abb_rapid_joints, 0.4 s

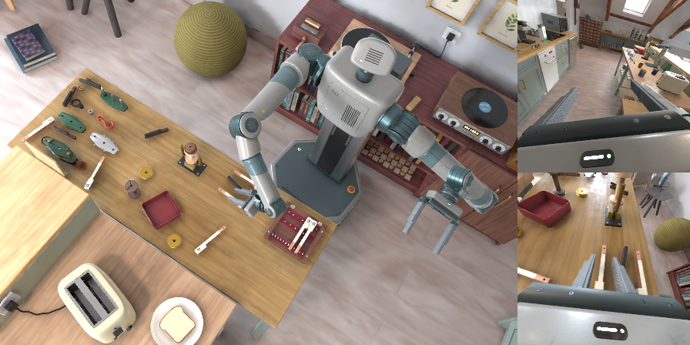R joints 94 1 -124 79 -94 104 162, 629 -144 64, 6 -75 -66, -100 -7 0, 39. L joints -19 70 73 142 70 -83 -122, 450 535 450, 94 12 -32, 23 -91 35, 128. Torso joints 740. Base. Camera 1235 297 1945, -37 -21 -91, -64 76 8
T_ROB_R: MoveAbsJ [94.3,1.0,-124.0,79.4,-94.1,104.2,162.1], vmax, fine, tool0;
T_ROB_R: g_MoveTo 39.4;
T_ROB_L: MoveAbsJ [-19.1,69.7,72.5,141.6,69.9,-82.5,-122.5], vmax, fine, tool0;
T_ROB_L: g_MoveTo 128.0;
Set_torso [740.2];
Set_base [0.0,0.0,0.0];

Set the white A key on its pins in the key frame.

T_ROB_R: MoveAbsJ [93.2,0.6,-124.4,78.2,-94.6,103.7,161.9], vmax, fine, tool0;
T_ROB_R: g_MoveTo 30.4;
